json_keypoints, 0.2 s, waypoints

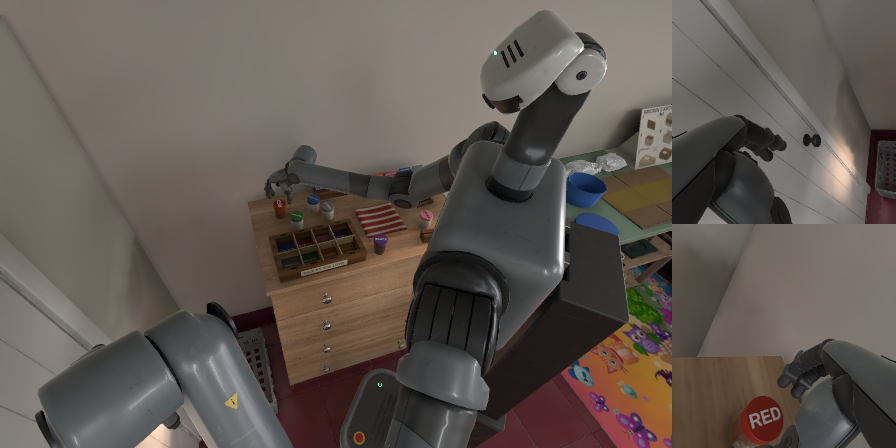R 706 -284 88, -1 1 -100, 100 -1 -1, 63, tips 17 7 123, 27 86 124, 6 86 124, -13 40 67. L 398 457 457, 0 0 -100, -100 0 0, 96, tips 17 13 122, 29 -106 123, 6 -107 125, -18 -107 121. Base. Camera 116 473 920, 30 -63 -72, -89 -45 2
{"right": {"points": [706.6, -285.0, 208.2, 664.5, -283.2, 88.5, 747.2, -283.9, 88.0], "thumb": [16.7, 7.0, 123.4], "index": [27.2, 86.2, 124.4], "middle": [5.6, 86.2, 124.5], "ring": [-13.1, 39.8, 66.7]}, "left": {"points": [397.7, 457.3, 576.6, 339.7, 457.3, 456.6, 455.7, 457.3, 456.6], "thumb": [16.8, 12.6, 122.0], "index": [29.1, -106.0, 123.5], "middle": [5.6, -106.9, 124.6], "ring": [-18.0, -107.0, 121.0]}, "base": [0.0, 0.0, 0.000]}

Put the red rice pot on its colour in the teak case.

{"right": {"points": [706.9, -283.1, 206.0, 665.6, -281.5, 86.1, 747.6, -282.1, 85.9], "thumb": [16.8, 6.6, 123.4], "index": [27.0, 86.3, 124.3], "middle": [5.6, 86.3, 124.5], "ring": [-12.7, 38.7, 66.2]}, "left": {"points": [397.5, 457.5, 576.9, 339.5, 457.5, 456.9, 455.5, 457.5, 456.9]}, "base": [0.1, 0.0, 0.000]}
